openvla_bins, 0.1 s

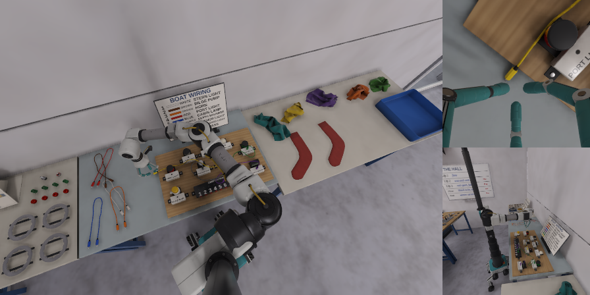R -426 143 1090, 0 46 89, 48 78 -41, 22, tips 0 -17 200, 16 9 200, -15 8 200. Base. Camera 1105, 0 -46 -89

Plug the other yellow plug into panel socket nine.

126 130 138 128 132 136 32 128 128 128 128 128 128 128 128 128 128 128 128
